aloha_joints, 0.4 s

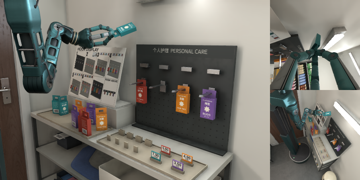R joints -72 5 138 -53 -89 67, 400 238 461, 96 -17 22, -28 -53 80, 0, tips 0 -10 153, 7 4 152, -6 4 152. Torso joints 840. Base. Camera 265 -838 427, 22 95 -21, 97 -23 0
[-1.251, 0.095, 2.407, -0.930, -1.557, 1.167, 0.00, 0.000, -0.010, 0.153, 0.007, 0.004, 0.152, -0.006, 0.004, 0.152, 0.840, 0.000, 0.000, 0.000]

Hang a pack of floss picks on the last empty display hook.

[-0.944, 0.206, 2.339, -0.838, -1.649, 1.665, 0.00, 0.001, 0.001, 0.147, -0.001, -0.003, 0.147, 0.006, -0.001, 0.145, 0.840, 0.000, 0.000, 0.000]
